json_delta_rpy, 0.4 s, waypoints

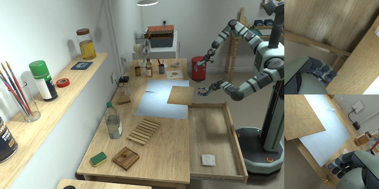R 527 -300 893, -1 -1 -100, 100 8 -1, 51, tips 12 8 104, 18 71 106, 3 71 105, -10 72 102. L 548 -5 847, 98 -21 1, -1 1 100, 40, tips 13 -13 105, 18 -65 106, 4 -65 105, -11 -66 103. Base. Camera 668 1568 1858, 20 -81 -54, -98 -17 -10

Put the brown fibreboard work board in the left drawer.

{"right": {"position": {"x": -0.2, "y": -0.1, "z": 0.2}, "grip": 0.64, "thumb": {"thumb_x": 0.1, "thumb_y": -0.2, "thumb_z": 0.0}, "index": {"index_x": 0.0, "index_y": -0.2, "index_z": 0.0}, "middle": {"middle_x": 0.0, "middle_y": 0.7, "middle_z": 0.0}, "ring": {"ring_x": 0.0, "ring_y": -0.2, "ring_z": 0.0}}, "left": {"position": {"x": 6.8, "y": -9.1, "z": -42.1}, "rotation": {"roll": 0.1, "pitch": 0.7, "yaw": 0.0}, "grip": 0.49, "thumb": {"thumb_x": -0.1, "thumb_y": -0.2, "thumb_z": 0.0}, "index": {"index_x": 0.0, "index_y": -0.2, "index_z": 0.0}, "middle": {"middle_x": 0.0, "middle_y": 0.8, "middle_z": 0.0}, "ring": {"ring_x": 0.0, "ring_y": 0.2, "ring_z": 0.0}}}
